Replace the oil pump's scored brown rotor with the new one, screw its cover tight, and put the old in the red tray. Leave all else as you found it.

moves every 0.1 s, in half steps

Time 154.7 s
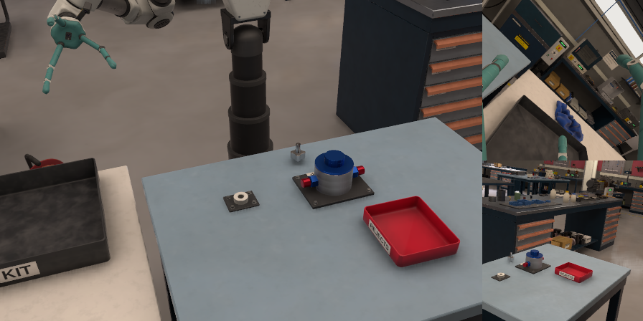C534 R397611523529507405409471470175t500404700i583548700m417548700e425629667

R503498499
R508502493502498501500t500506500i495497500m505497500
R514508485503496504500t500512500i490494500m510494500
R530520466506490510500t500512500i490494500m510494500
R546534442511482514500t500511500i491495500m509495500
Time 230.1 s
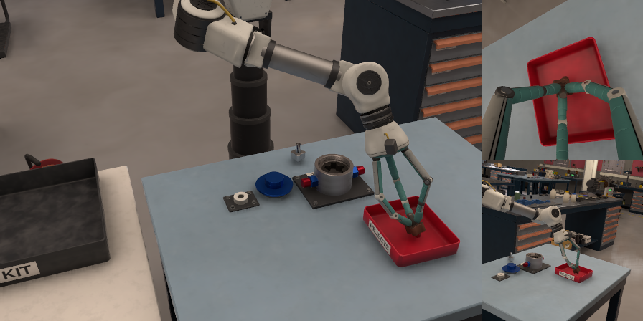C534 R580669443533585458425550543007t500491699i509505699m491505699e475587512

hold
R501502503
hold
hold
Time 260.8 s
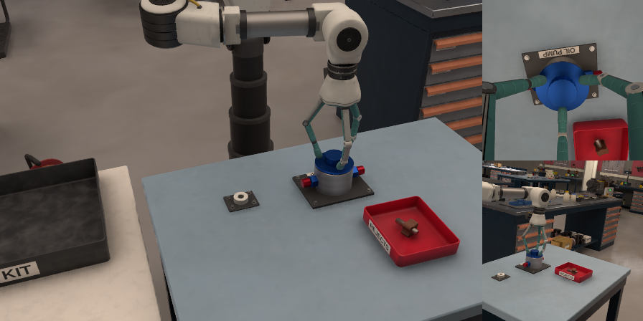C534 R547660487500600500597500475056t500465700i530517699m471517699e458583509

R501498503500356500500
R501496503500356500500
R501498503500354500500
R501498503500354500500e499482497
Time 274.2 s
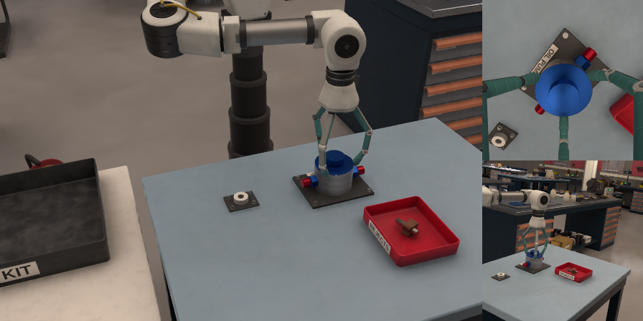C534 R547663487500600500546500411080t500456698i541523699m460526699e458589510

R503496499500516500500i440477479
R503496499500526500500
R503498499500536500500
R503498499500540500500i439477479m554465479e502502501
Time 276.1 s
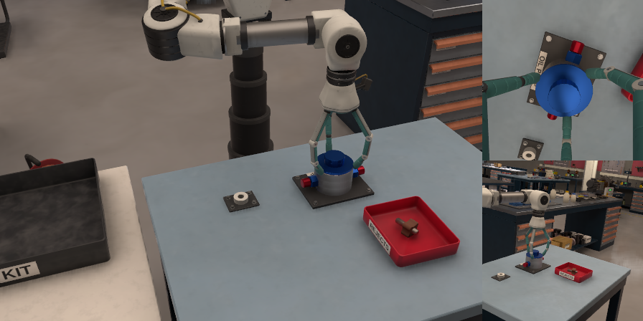C534 R547663488500600500511500401080t500456698i543519699m463530699e459591511

Rt501540490i432491477m545451478
R497498496t501540490i435493478m547449478
Ri436495478m547448478
hold
Rt501530494i449491486m542462486
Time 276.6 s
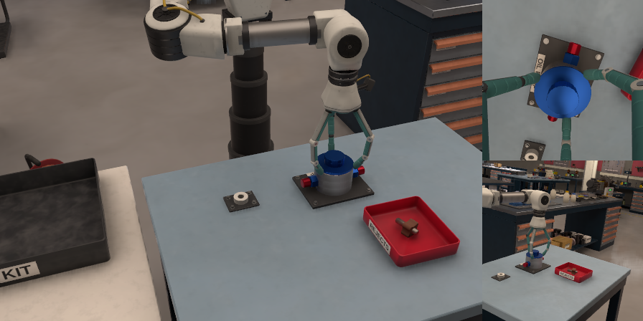C534 R548663488500600500507500400079t500456698i540518699m460531699e459591511

R495496497500504500500t500510499i484497498m513486499
R495496497500500500500t500499500i501500500m499500500
R495496497500496500500t500499500i500501500m498500500
R496498498500494500500t500499500i500502500m498501500
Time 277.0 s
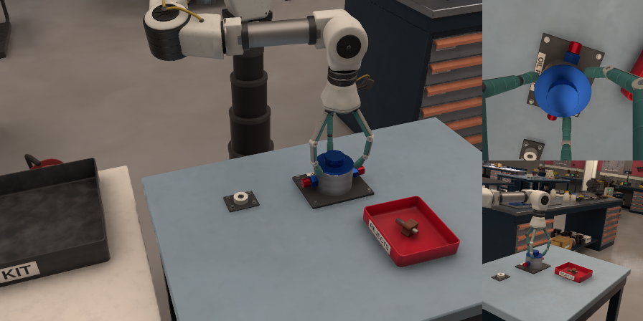C534 R548663487500600501509501400085t500453698i544517699m459532699e459591511

R497496501498494499500t500499500i500503500m498501500
R497494501t500495500i503506500m495502500
R497486501t500490500i507510500m490501500
R499474502500498500500t500491501i507510500m492498500
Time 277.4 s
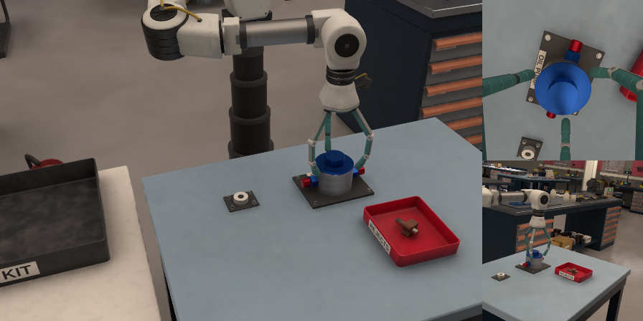C534 R547662487500600500511500401101t500444698i549526699m451533699e458591511

R503452504t500496501i503505500m496497500e502472492
R502432505500500500500m501497500
R497416510493502497500i499500500m501498500
R490410517486504491500
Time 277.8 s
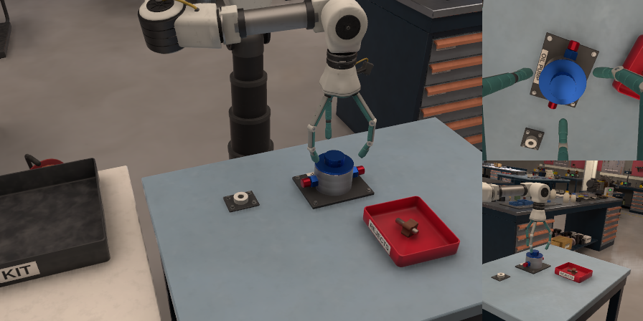C534 R547654487501600499511499401103t500442699i551529699m450530699e457586510

R483418527479506483500m500499500
R475428533473508478500
R473438538468508474500
R472442540467508471500
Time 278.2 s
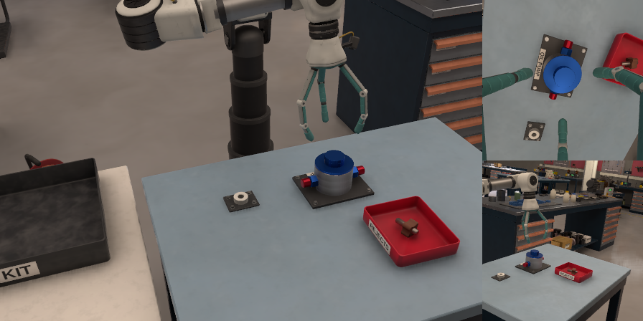C534 R544641491513598483506483402103t500442699i551529699m450529699e446584509

R474446541469508472500
R476452537472506475500
R482464529478506481500
R488474521485504486500
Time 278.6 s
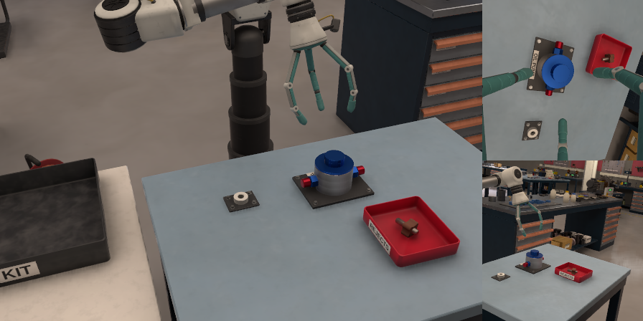C534 R541634495525592469499468405103t500442699i551529699m450529699e435586511

R494484513
hold
hold
hold
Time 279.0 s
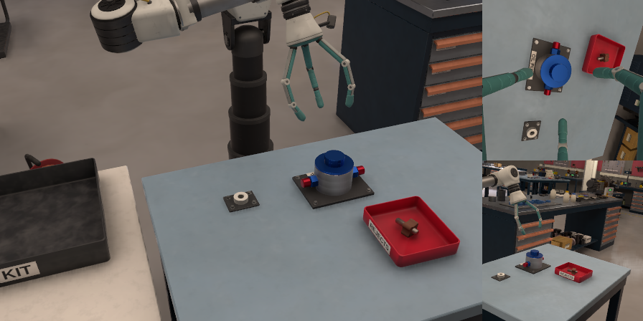C534 R540632496527590466497466406103t500442699i551529699m450529699e433586512

hold
hold
hold
hold
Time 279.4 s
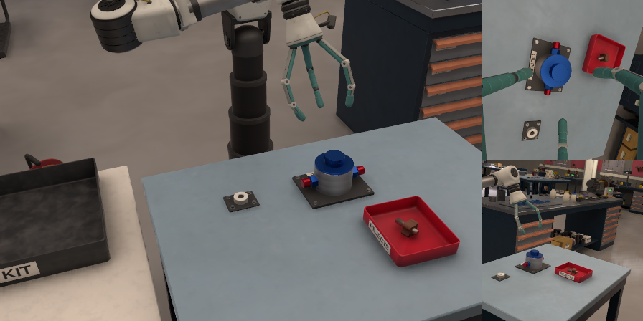C534 R540632496527590466497466406103t500442699i551529699m450529699e433586512

hold
hold
hold
hold
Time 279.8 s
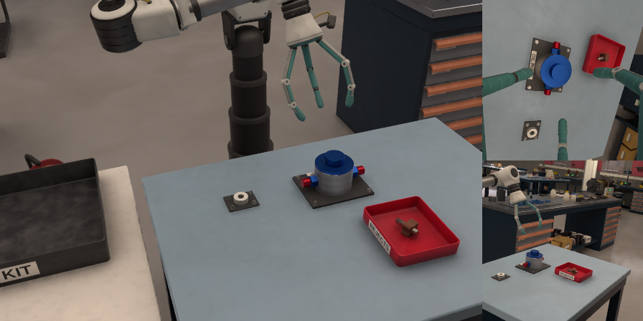C534 R540632496527590466498466406103t500442699i551529699m450529699e433586512

done
